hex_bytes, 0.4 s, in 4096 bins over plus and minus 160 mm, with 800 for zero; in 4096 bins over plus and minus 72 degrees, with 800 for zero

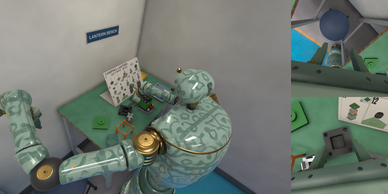R 43 824 796, -47 88 6, 13 0 99, 64. L -382 669 374, 0 100 0, 13 0 99, 58. Base. Camera 923, 14 67 73, 98 -20 0

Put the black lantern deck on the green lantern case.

78279B9C28158717D26A6800800800800800800780800800800
